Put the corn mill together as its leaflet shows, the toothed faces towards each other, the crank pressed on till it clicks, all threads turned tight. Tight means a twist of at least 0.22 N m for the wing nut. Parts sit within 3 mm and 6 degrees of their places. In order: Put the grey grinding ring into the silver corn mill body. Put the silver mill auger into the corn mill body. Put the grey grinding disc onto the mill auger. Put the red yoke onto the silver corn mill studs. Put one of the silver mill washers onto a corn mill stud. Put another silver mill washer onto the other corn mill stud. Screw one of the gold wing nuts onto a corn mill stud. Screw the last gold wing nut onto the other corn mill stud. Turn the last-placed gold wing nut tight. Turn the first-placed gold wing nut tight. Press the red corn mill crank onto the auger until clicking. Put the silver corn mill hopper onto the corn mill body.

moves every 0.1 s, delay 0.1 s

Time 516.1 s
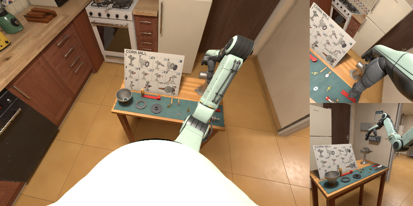C557 R569632387500600500501500600115t519487648i527625649m505626650r484626645e540633303 E501556

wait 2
Ri501500500m501500500r500488501
Ri502500500m502500500r500451492
Ri503500500m502500500r502430465
Rm502500500r503441438
Rr504473445
hold
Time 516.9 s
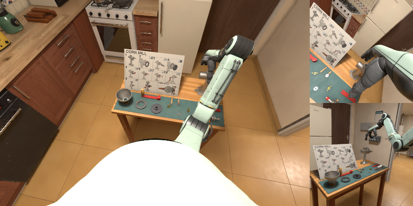C557 R569632387500600500501500600115t519487647i530625649m508626650r487549597e540633303 E501556

Rr500500491
Ri500499500
R495500499500499500500t500504501i500494501m500496500
R488501497501498500500t500507501i500491501m500493500
R477503493502497501500t500510501i500489500m500490500
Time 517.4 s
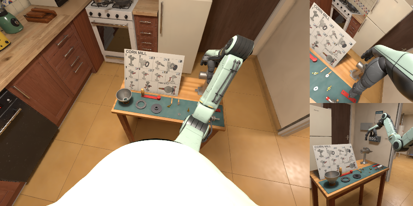C557 R568632386500600500499500600114t520489648i530621650m508623650r487548580e539634303 E501556

R465505490503495501500t500510500i500491500m500489500
R456505488503494501500t500505500i500497500m500495500
R450506486503493502500t500504500i500498500m500495500
R448506485503493502500t500503500i500498500m500498500
R448506485503493501500t500511501i500494500m500495500r500500498
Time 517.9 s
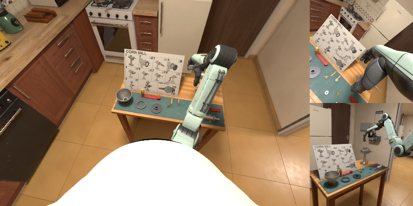C557 R545635380498600507489493599091t520500649i530610650m508612650r487548580e527645295 E501556

R448506486503492502500t500501500i501500500m500499500r499500500
R448506486502492502500t500499500r500500501
R449505485502492502500r500500501
R449504485502492502500i500501500
R449504484502493502500
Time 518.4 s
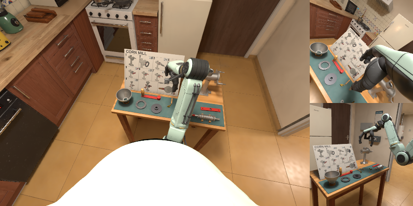C557 R516638372495599512475487596087t520503649i531610650m508610650r487548580e514653286 E501556

R449504484502493502500
R449504484503492502500
R449503484503492502500
R449503484502492502500
R449503483502492502500
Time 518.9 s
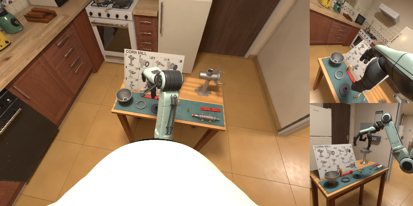C557 R487640363491598516462481591088t520503649i531610650m508610650r487548580e503658276 E501556

R450502482502493502500
R450502482502493502500
R450501482503492502500
R451501481503492502500
R451501480502492503500
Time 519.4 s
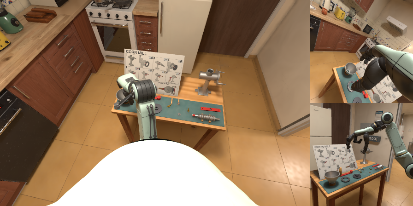C557 R459641353486597519450476583088t520503649i531610650m508610650r487548580e495661267 E501556

R451501480502493502500
R451501480503493502500
R451500479503493502500
R452500478503493502500
R453500478503493502500
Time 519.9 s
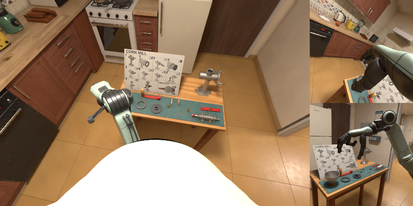C557 R431641341481596522440471574088t520503649i531610650m508610650r487548580e489662261 E501556

R458500480503493502500
R465499483502494502500
R474500488501496502500
R484500493501497502500
R492500496
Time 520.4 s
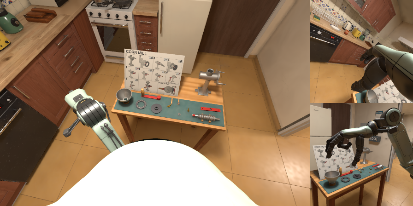C557 R411641332477594524433467567088t520503649i531610650m508610650r487548580e486661259 E501556

R497500498
hold
hold
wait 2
B500500497
B500500492
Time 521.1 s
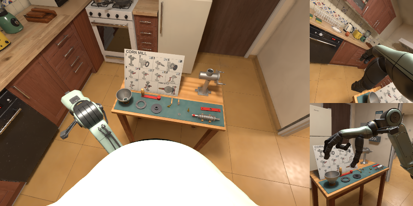C557 R410641331475594524433466566088t520503649i531610650m508610650r487548580e486661258 E501556

B500500487
B500500482
B500500477
B500500472
R501499501 B500500468
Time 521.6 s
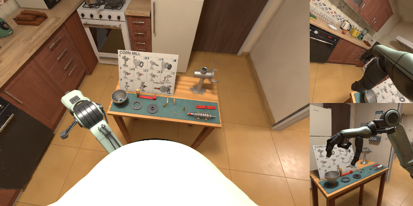C557 R410641331476594524433466566088t520503649i531610650m508610650r487548580e486661259 E501556

B500500464
B500500459
B500500455
B500500451
B500500448
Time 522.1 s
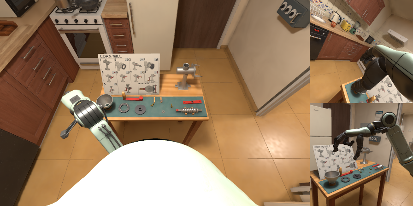C557 R410641331476594524433466566088t520503649i531610650m508610650r487548580e486661259 E501556

B500500445
B500500442
R501500500 B500500440
B500500437
B500500435
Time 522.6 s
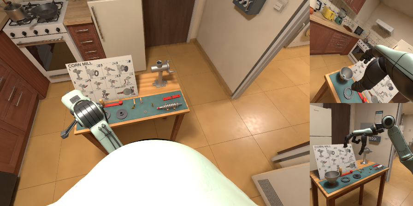C557 R410641332475594524433466566088t520503649i531610650m508610650r487548580e487661259 E501556

R500500500 B500500434
B500500433
B500500432
B500500431
B500500431
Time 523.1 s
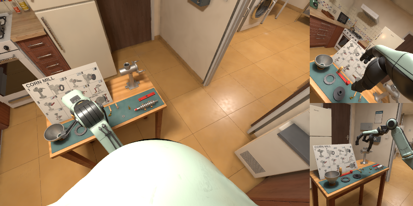C557 R410641332475594524433466566088t520503649i531610650m508610650r487548580e487661259 E501556

B500500432
B500500433
B500500434
B500500435
B500500437
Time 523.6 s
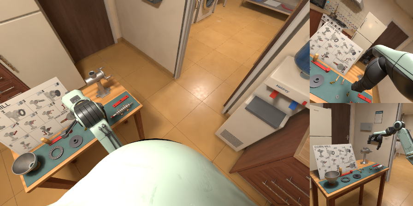C557 R410641332475594524433466566088t520503649i531610650m508610650r487548580e487661259 E501556

B500500439
B500500441
B500500444
B500500447
B500500450
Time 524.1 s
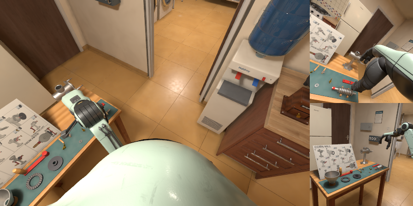C557 R410641332475594524433466566088t520503649i531610650m508610650r487548580e486661259 E501556

B500500454
B500500458
B500500462
R499500499 B500500467
B500500471
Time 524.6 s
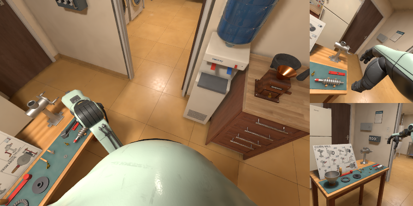C557 R410641332475594524433466566088t520503649i531610650m508610650r487548580e486661259 E501556

B500500476
B500500480
B500500485
B500500491
B500500496
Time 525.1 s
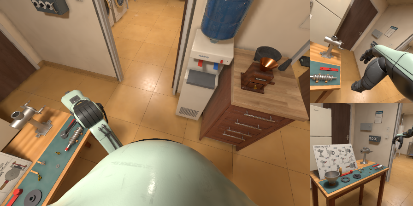C557 R410641331475594524433466566088t520503649i531610650m508610650r487548580e486661259 E501556

B503500499
B509500500
B518500501
R500501502 B526500501
B534500501
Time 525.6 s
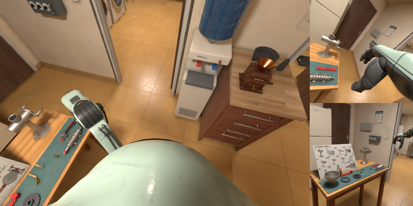C556 R410641332475594524433465566088t520503649i531610650m508610650r487548580e486662261 E501556

B541500500
B547500500
B551500500
B555500500
B558500500
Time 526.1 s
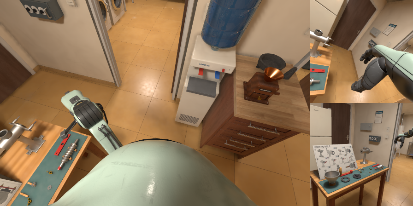C557 R410641331475594524433466566088t520503649i531610650m508610650r487548580e486662262 E501556

B560500501
B560500501
B560500500
B558500500
B554500500
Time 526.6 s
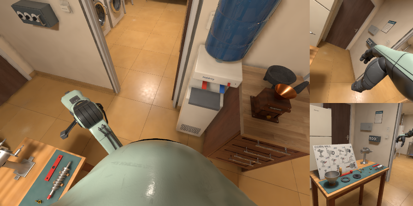C557 R410641331475594524433466566088t520503649i531610650m508610650r487548580e486661261 E501556

B550500500
B544500500
B538500500
B531500500
B523500500
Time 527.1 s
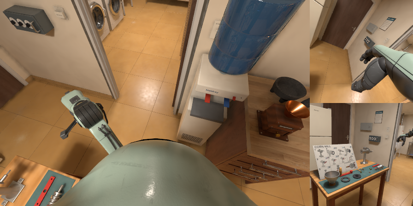C557 R410641331475594524433466566088t520503649i531610650m508610650r487548580e486661259 E501556

B515500500
B507500501
B501500503
B499500508
B500500515
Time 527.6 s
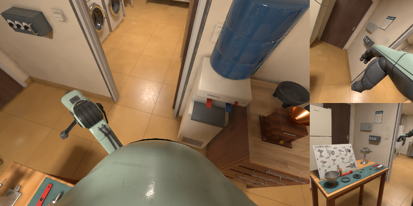C557 R410641331475594524433466566088t520503649i531610650m508610650r487548580e485661258 E501556

B500500522
R499501501 B500500528
B500500534
B500500539
B500500544
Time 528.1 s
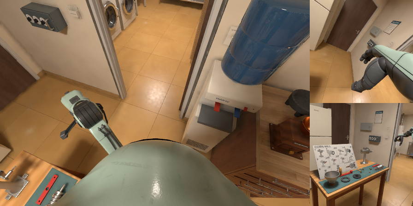C557 R409641331475594524433466566088t520503649i531610650m508610650r487548580e485661258 E501556

B500500549
B500500554
R499500500 B500500558
B500500561
B500500563
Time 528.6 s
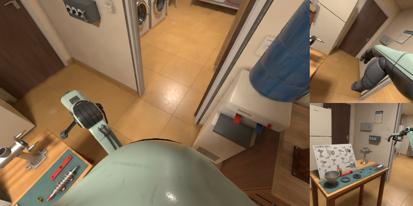C557 R409641331475594524433466566088t520503649i531610650m508610650r487548580e484661258 E501556

B500500565
B500500566
B500500567
B500500567
B500500566
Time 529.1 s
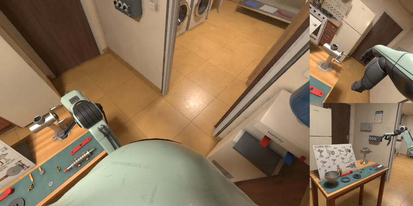C557 R409641331476594524433466566088t520503649i531610650m508610650r487548580e484661258 E501556

B500500564
B500500563
B500500561
B500500556
B500500552
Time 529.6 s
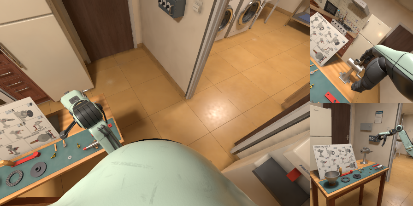C557 R409641331476594524433466566088t520503649i531610650m508610650r487548580e485661258 E501556

B500500548
B500500544
B500500539
R501500500 B500500532
B500500526
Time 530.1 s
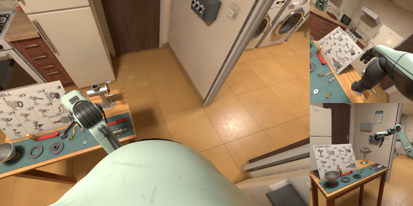C557 R409641331476594524433466566088t520503649i531610650m508610650r487548580e485661258 E501556

B500500520
B500500514
R501500501 B500500507
hold
hold
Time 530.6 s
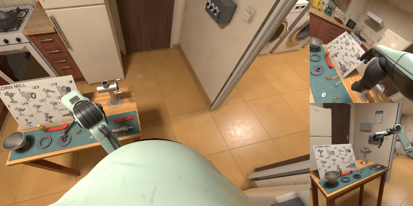C557 R410641331476594524433466566088t520503649i531610650m508610650r487548580e486661259 E501556

hold
R500503500e500504500
R500510500e500510500
R500517500e500517500
R500522500e501521499
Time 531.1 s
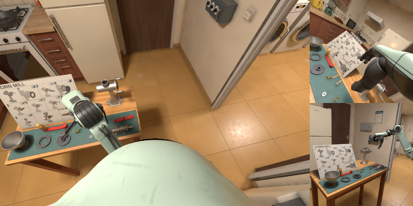C557 R410641331476594524433466566088t520503649i531610650m508610650r487548580e486662258 E501556

R500525500e503522497
R500524500e503521497
R500521500e501520499
R500519500e500520500
R500519500e500520500
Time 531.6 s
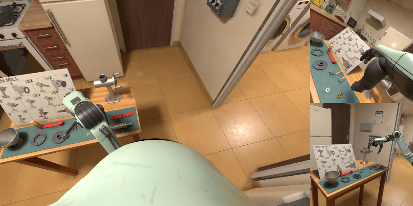C557 R410643331476594524433466566088t520503649i531610650m508610650r487548580e487662257 E501556

R500519500e499520500
R500520500e500520500
R500519500e499520501
R500519500e499520501
R500519500e499520501
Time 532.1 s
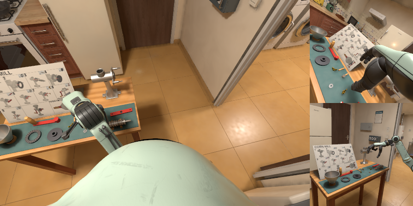C557 R410643331475594524433466566088t520503649i531610650m508610650r487548580e487662257 E501556

R500518500e499520501
R500513500e496519504
R500507500e497511504
hold
hold
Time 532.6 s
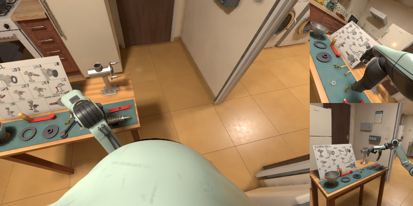C557 R410641331475594524433466566088t520503649i531610650m508610650r487548580e485661259 E501556

hold
hold
hold
E510497
E536491
E567483
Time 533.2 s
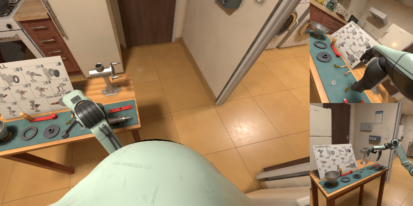C556 R415641335477594525436466569088t520503649i531610650m508610650r487548580e487662259 E503556

E592477
E599475
E585479
E554487
hold
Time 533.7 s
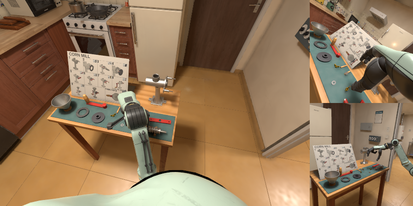C549 R471644361490594533474466590088t520503649i531610650m508610650r487548580e502664260 E530549

hold
hold
hold
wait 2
R493501502499500500500
R485502504498500499500
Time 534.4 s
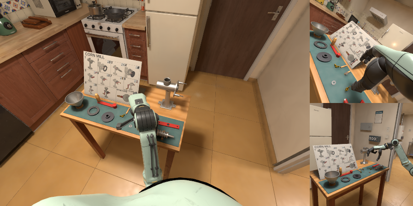C549 R475644362491594533477466591088t520503649i531610650m508610650r487548580e502664261 E531549

R475503508497499499500
R465504511496499499500
R458505512496499499500
R453505512495499499500
R451504512495499498500
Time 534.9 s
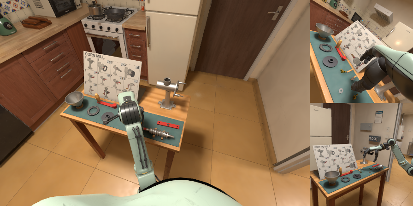C549 R457647366493596526475473593088t520503649i531610650m508610650r487548580e493660271 E531549

R451504512495499498500
R452505512495499499500
R452505513495499499500
R453506515495499499500
R453508517495499499500
